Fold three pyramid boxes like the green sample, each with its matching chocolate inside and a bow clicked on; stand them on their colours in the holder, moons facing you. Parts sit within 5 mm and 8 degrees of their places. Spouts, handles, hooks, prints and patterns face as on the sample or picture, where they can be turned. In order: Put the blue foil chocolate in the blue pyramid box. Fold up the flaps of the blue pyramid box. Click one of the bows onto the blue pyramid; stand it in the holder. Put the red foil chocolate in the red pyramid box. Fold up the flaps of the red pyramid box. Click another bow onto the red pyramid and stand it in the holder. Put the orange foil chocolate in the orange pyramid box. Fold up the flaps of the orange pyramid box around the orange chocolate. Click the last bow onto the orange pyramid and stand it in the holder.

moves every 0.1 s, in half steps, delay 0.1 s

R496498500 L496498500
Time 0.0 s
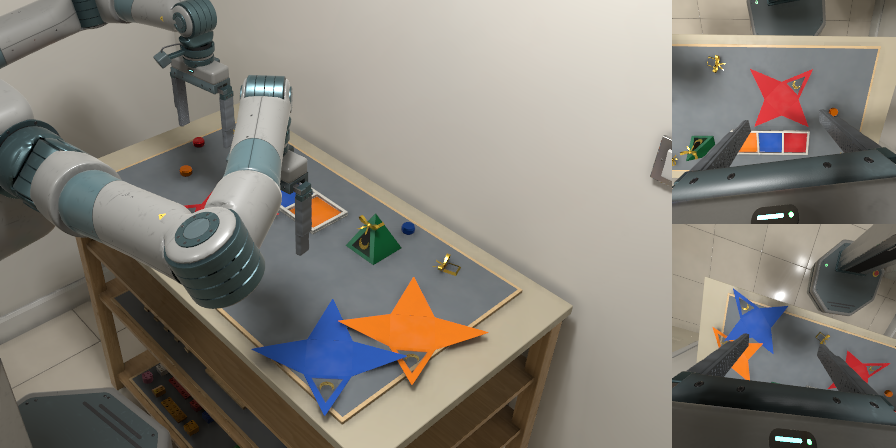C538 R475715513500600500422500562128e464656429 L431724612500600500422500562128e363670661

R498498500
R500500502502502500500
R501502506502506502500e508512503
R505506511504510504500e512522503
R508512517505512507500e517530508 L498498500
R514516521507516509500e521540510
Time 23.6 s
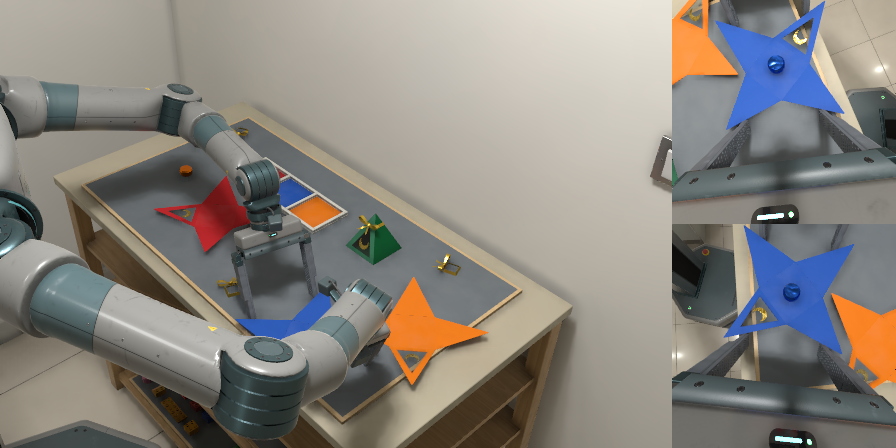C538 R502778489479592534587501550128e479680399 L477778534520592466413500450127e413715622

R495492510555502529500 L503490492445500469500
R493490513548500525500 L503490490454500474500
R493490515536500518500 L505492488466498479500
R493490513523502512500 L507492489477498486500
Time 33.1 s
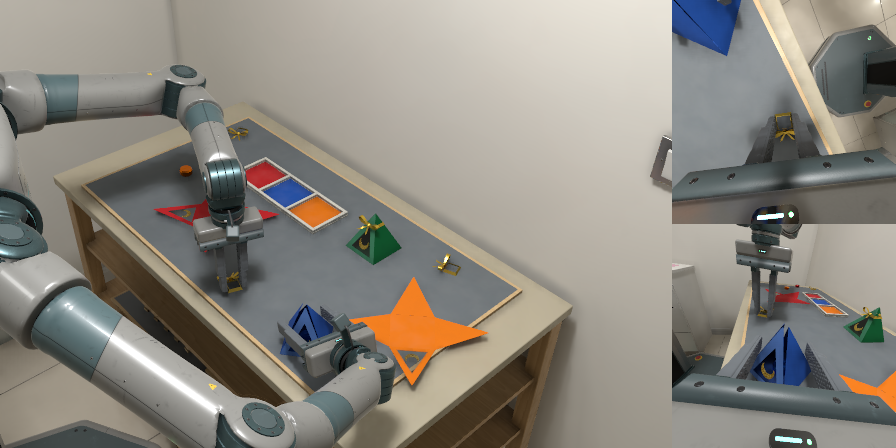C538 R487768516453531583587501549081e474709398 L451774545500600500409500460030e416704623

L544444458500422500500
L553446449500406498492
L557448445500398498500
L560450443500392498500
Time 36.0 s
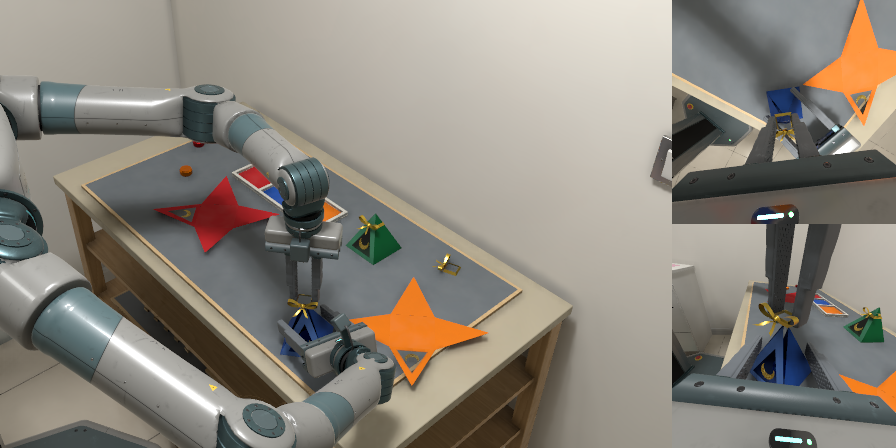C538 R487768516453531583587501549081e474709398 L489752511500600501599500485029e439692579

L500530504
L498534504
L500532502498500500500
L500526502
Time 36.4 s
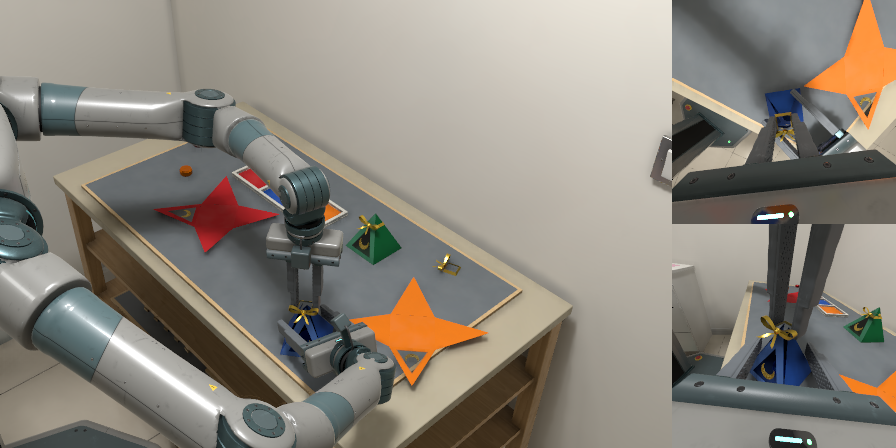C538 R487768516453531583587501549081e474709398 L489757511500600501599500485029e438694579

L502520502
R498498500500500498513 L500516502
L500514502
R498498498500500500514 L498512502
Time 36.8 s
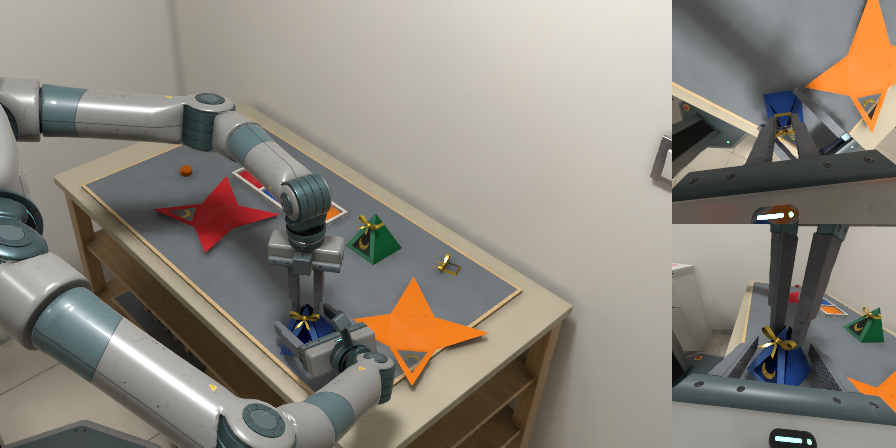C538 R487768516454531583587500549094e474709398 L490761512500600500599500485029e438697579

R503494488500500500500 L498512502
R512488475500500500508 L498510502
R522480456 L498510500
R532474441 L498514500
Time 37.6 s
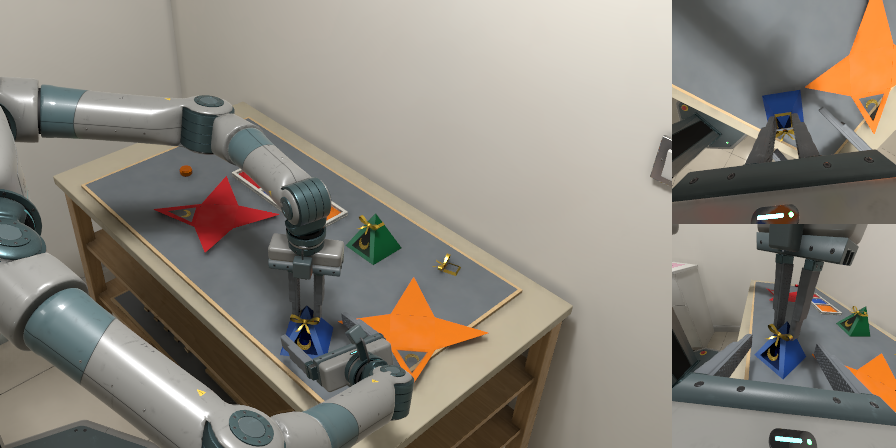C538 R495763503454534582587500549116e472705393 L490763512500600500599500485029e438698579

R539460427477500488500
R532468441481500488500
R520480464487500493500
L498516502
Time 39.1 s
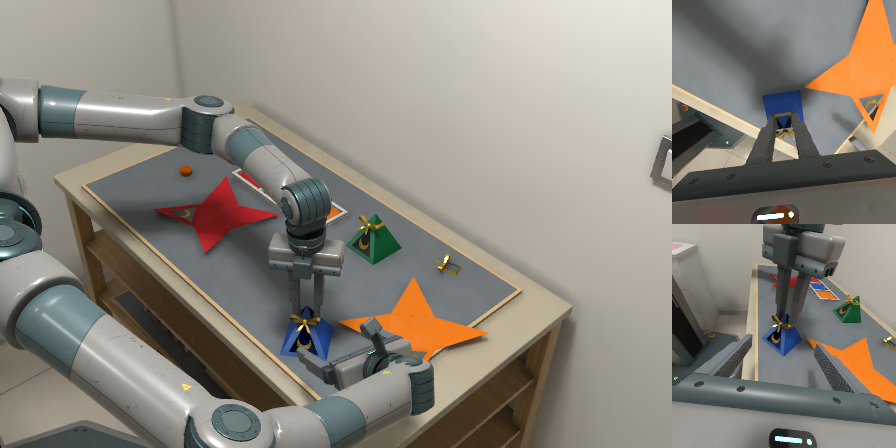C538 R502756490457547577587500549116e470694386 L490763512500600500599500485029e438698579

L498490502
L498476502
L495462508498502500500
L492454523498504500500
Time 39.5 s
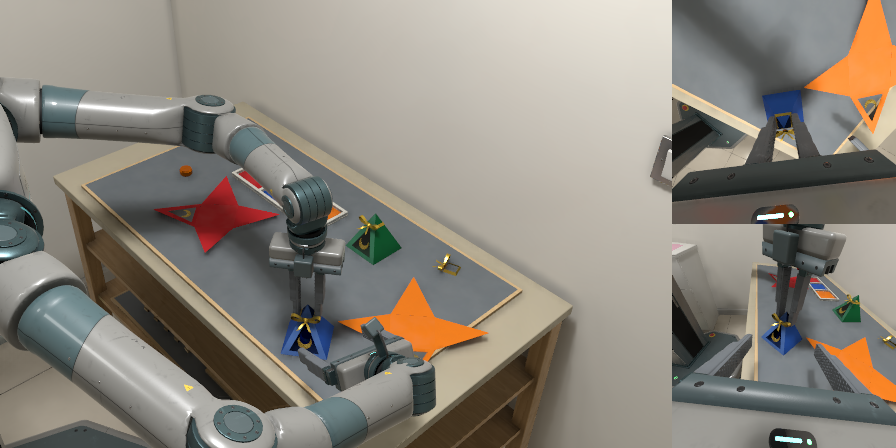C538 R502757490457547577587500549116e470694386 L490761512500600500599500485029e438698579

L490454545498506500500
L489458571500510500500
L487464593500514500500
L484470609500518500500
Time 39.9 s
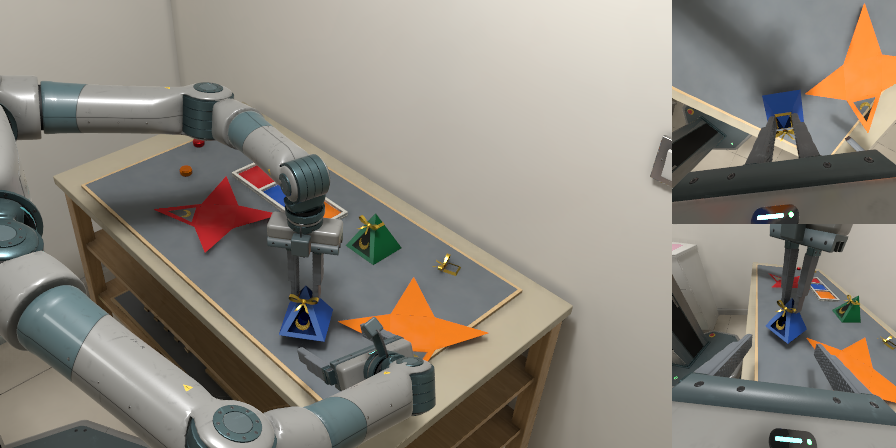C538 R502756490457547577587500549116e470694386 L489754519500600499598500481029e437694585

L483474617500518500500
L482476621500520500500
R496498504 L482480621500520500500
R493494513496498498500 L482482623500520500500
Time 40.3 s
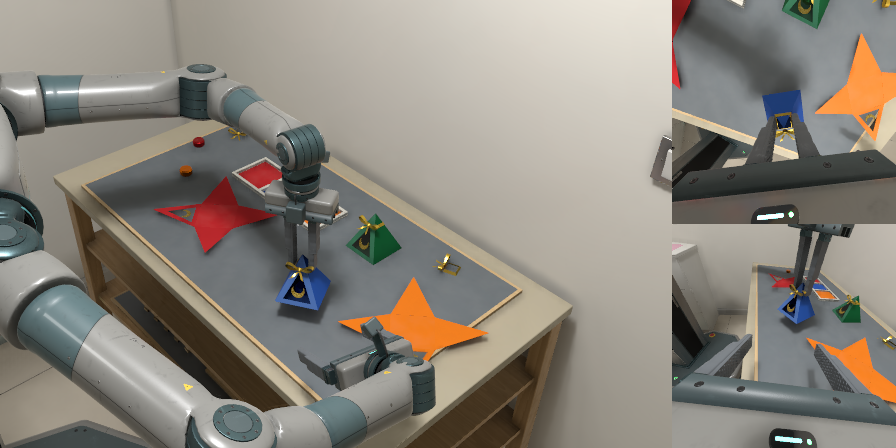C538 R502756490457547577587500549116e470694386 L487750537500600499596499471029e432692600

R487490529494498495500 L482484623500518502500
R477482556489496491500 L482486623502518502500
R464476583483496486505 L482488623502518500500
R453472610478494482500e541466554 L482492623502520500500
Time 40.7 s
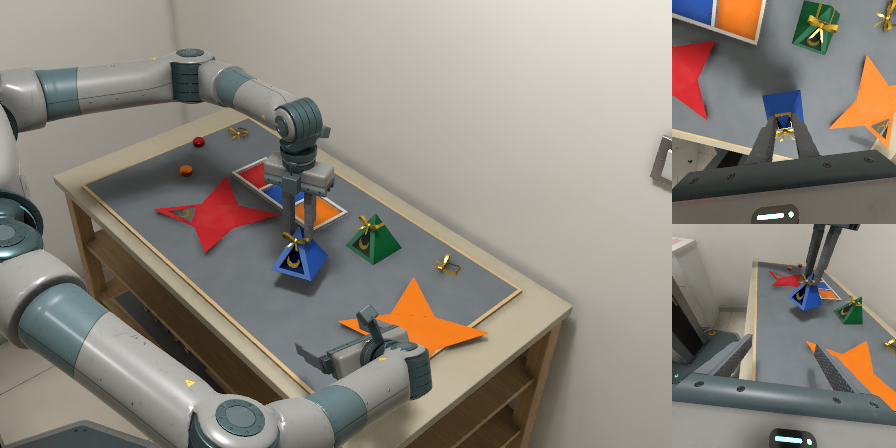C538 R500755495458551575587499550118e471693387 L484748556500600499592500461029e425690615

R445472629476492480500e553456575 L482494625500520500500
R442474639474490477500e563446598 L482496625500520500500
R440482643472490477507 L482498625500518500500
R440488645472490477500 L482500623500518500500
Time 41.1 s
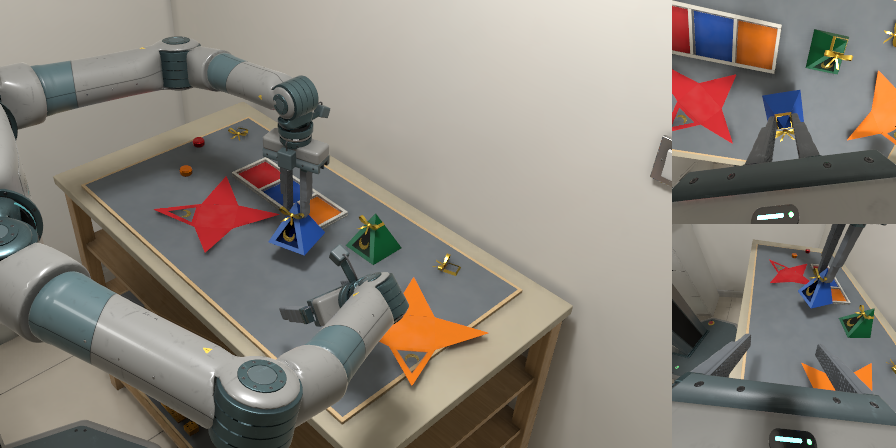C538 R492752515460565565584497554128e478687397 L482748576500600499587500451029e416689627

R440494645470488479500 L482502623502518500500
R438502645470488479500e557432680 L482504623502520500500
R438510645470488479500 L482506623500520500500
R440518645472488479500 L482508623500520500500
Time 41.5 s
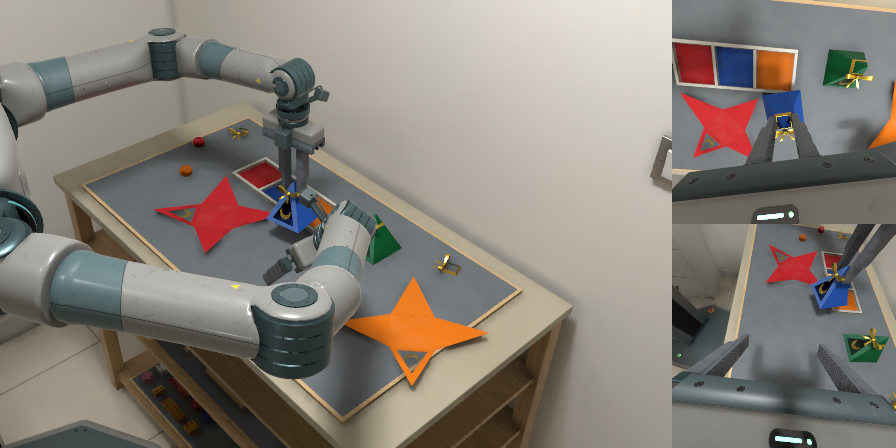C538 R483751538465579550580497560128e488677420 L480748595499600500582500442029e407689636

R440524641472488479500 L482510623500518498500
R445528631474488481500 L482514621500518498500
R451530616475490484500e488472686 L483516619502518498500
R461526591481492486500 L483518613502518500500
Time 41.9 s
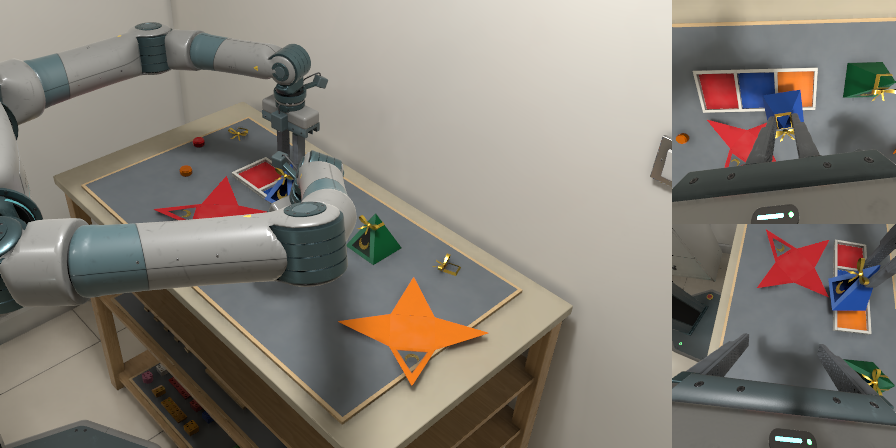C538 R474755560471589535576499566128e492669452 L477750615500600499575500434029e398689644

R472520564487494491500 L484518601502516500500
R482510536 L488514579500514500500
L491510555
L495504532502506500500
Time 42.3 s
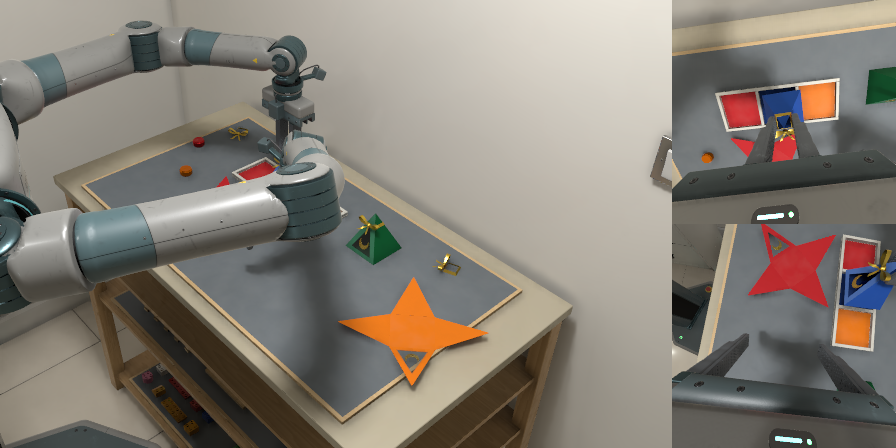C538 R470759571474593527573501568128e489666471 L475753631500600499569500428029e392690648

hold
hold
hold
hold
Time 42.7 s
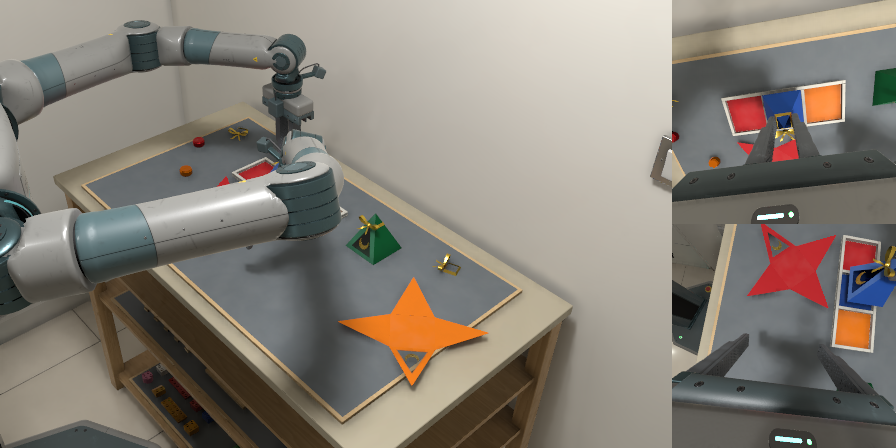C538 R470759571474593527573500568128e489666473 L475754634499600500568500426029e391690649

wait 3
R498498496 L498498496
R499498494 L501498494
hold
hold
L498498496498500500500
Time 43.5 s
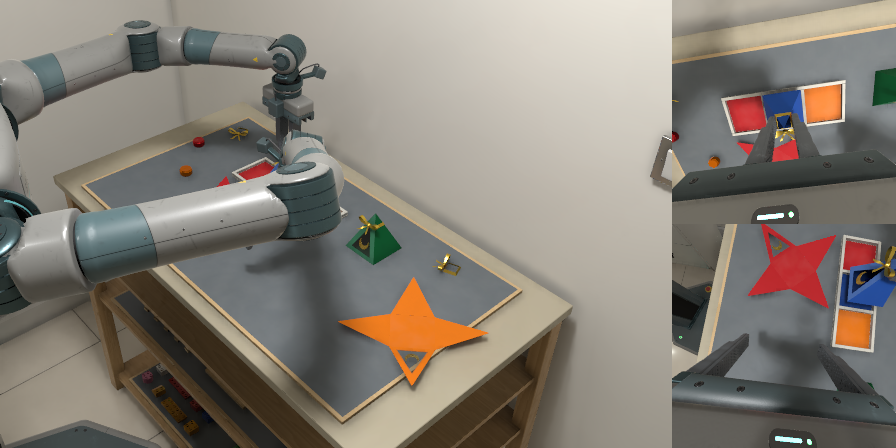C538 R470759571474593527573500568128e489666472 L475754634499600500568500427029e391690649

hold
hold
hold
L498502498
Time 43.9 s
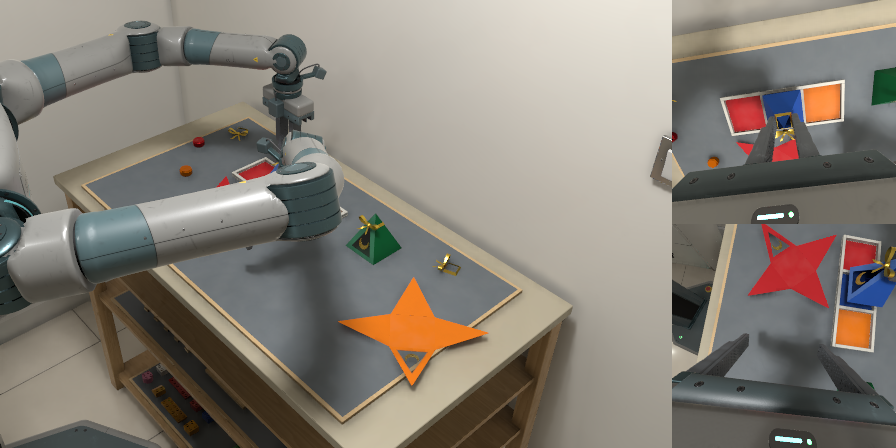C538 R470759571474593527573500568128e489666472 L475754633499600499568500426029e391690649

L496510496
L494518495502502500500
L494524495
L494522495
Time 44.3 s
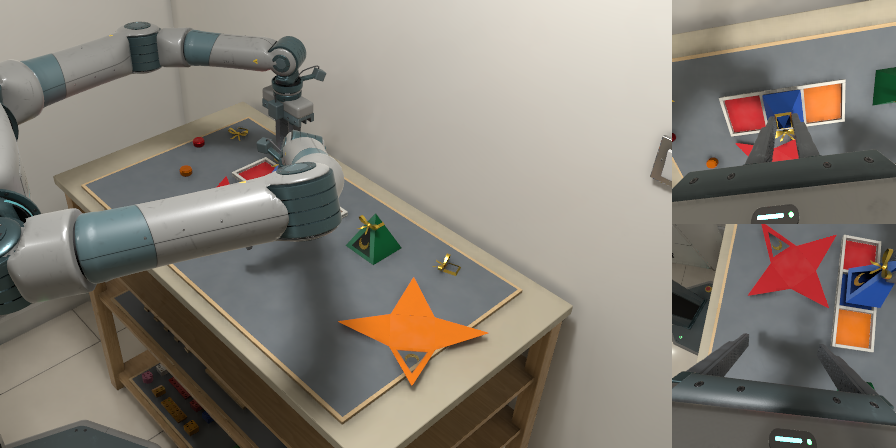C538 R470759570474593527573500568128e489666472 L474756633499600499568500426029e391691649

L496520496
L498516496
L498514498
L498512498
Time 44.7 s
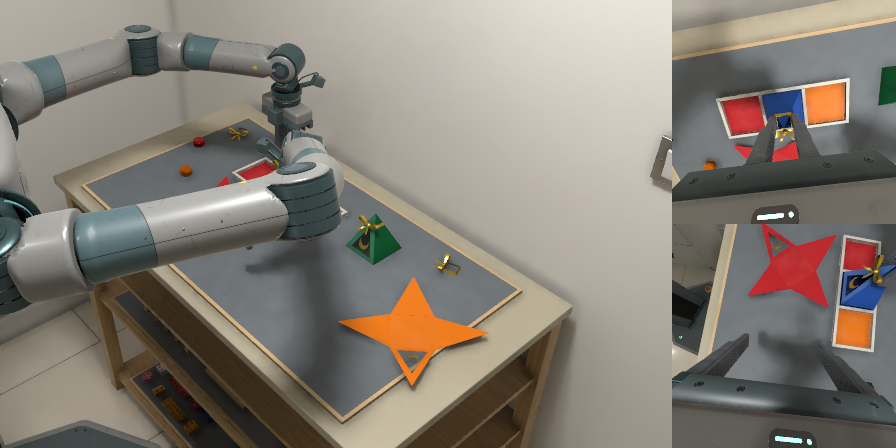C538 R470759571474593527573500568128e489666472 L474759633499600500567500426029e390693649

L498510498
hold
hold
hold
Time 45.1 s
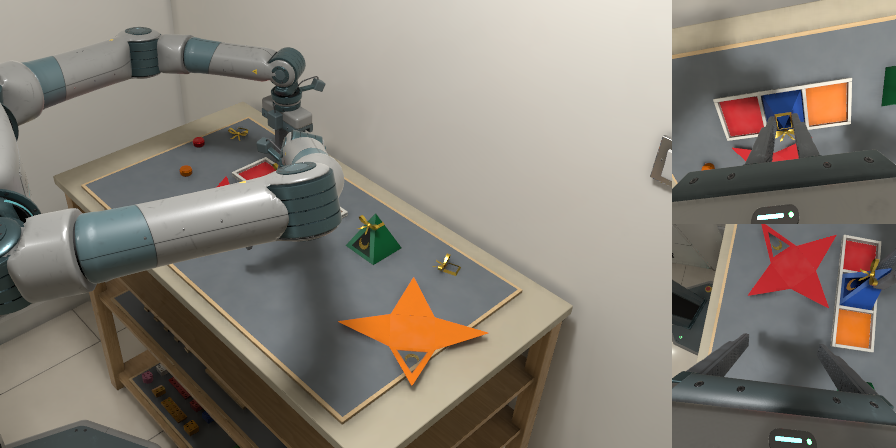C538 R470759571474593527573500568128e489666472 L474761633499600500567500426029e390694649

L498498498500500500510
L498498498500500500515
hold
R500498498500500498500 L498494498
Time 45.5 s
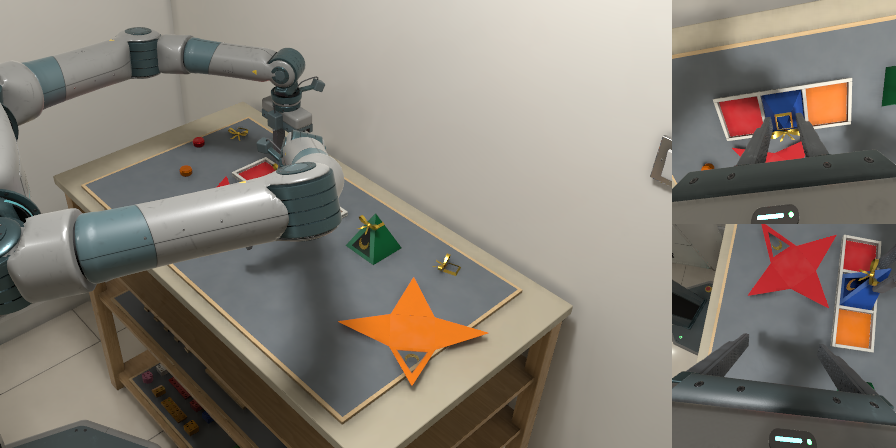C538 R470759571474593527573500568128e489666472 L474762633499600500567500426044e390694649

L498486498
R498498498 L498474498
L494456501500504500500
L487440509500510500500
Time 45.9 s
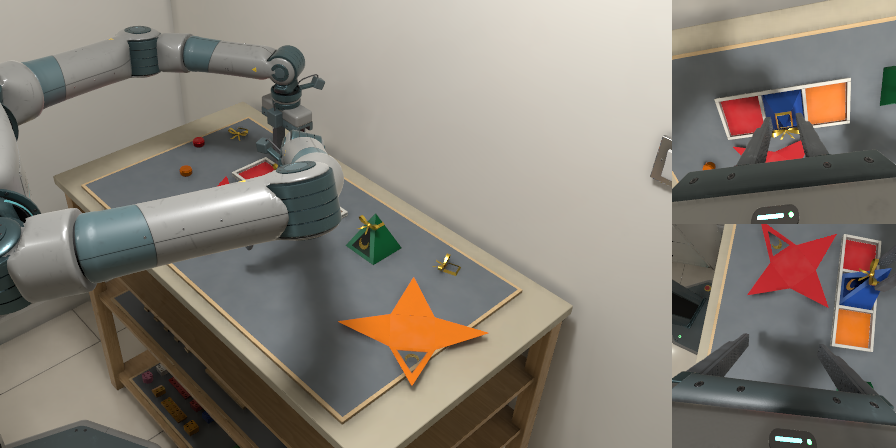C538 R470759571475593527573500568128e489666472 L474759633499600500567500426044e390693649

L467426525500522500500
L445420545500536500500
L419424569500556500500
L397434587498570500500
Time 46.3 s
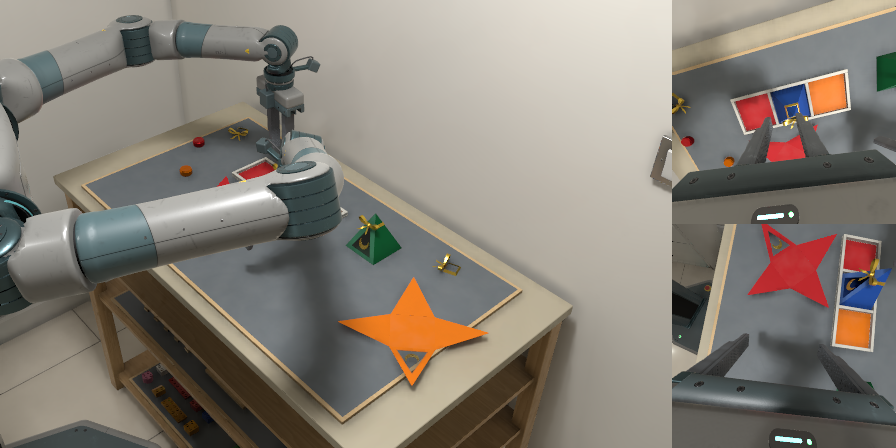C538 R470759570475593527573500568128e489666472 L469749638500600500557500418044e386688652

L382450599498582500500
L373470606500588500500
L371492608500590500500e376492540
L371512608500590500500e378498533
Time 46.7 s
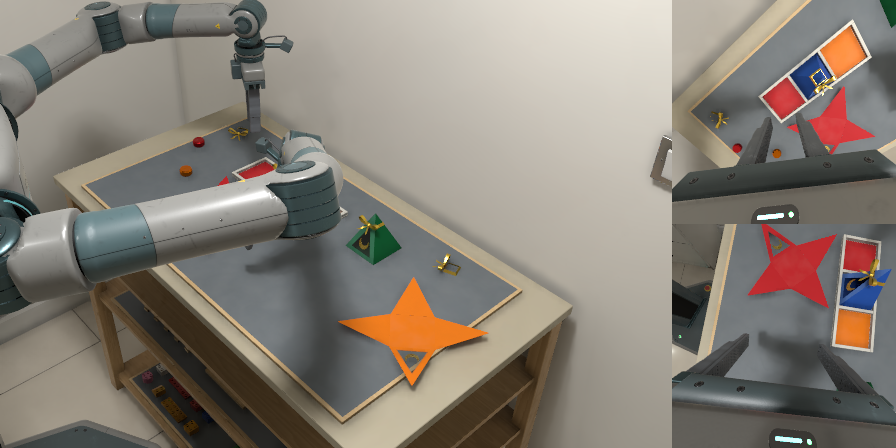C538 R469759571475593527573500568128e489666472 L451741654500600500516500401044e369684660

L373536604500588500500e379504527
L378554603500586500500
L382572599500582500500
L389582594500578500500
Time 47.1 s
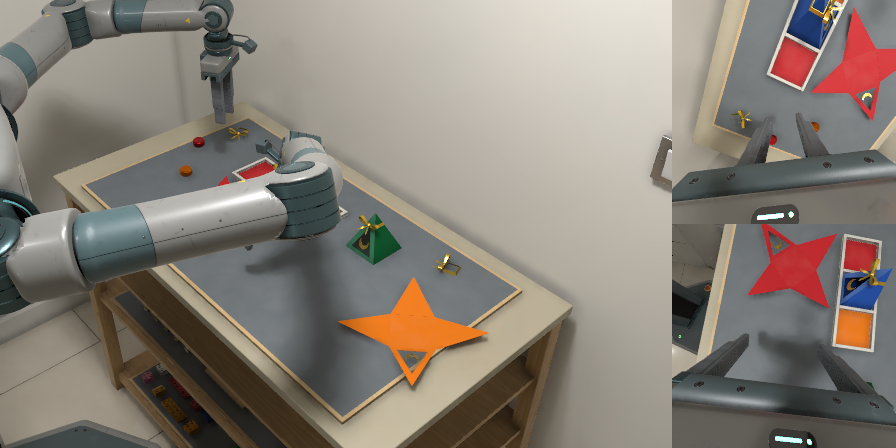C538 R469759571475593527573500568128e489666472 L431747671500600499469499405044e348684665

L397592585502572500500
L411590574502564500500
L430574558502550500500
L452556540500534500500
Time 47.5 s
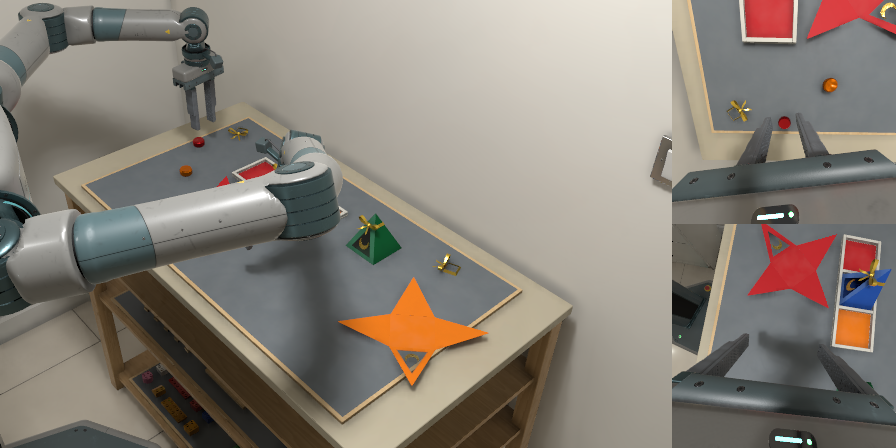C538 R469759571475593527573500568128e489666472 L415762684500600499435500424044e333688666

L472532521500520500500
hold
hold
hold
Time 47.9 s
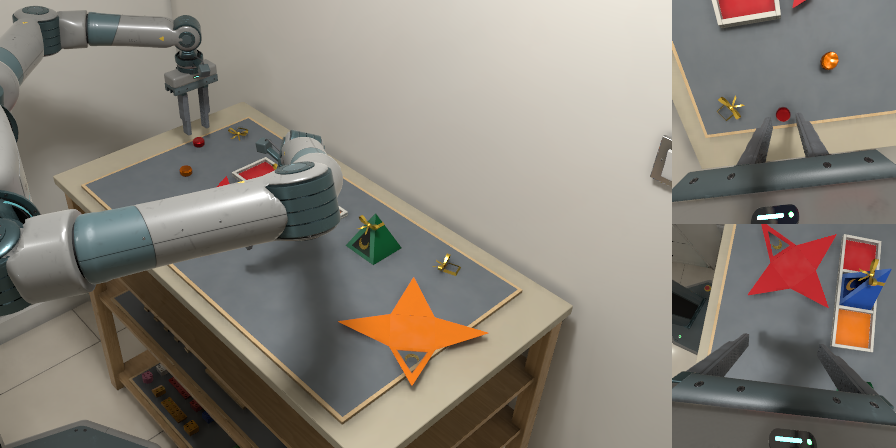C538 R470759571475593527573500568128e489666472 L411768688500600499427499432044e329690665

L498498498
hold
L498500498
L500512498502500500500
L502528498
L504544496502498500500
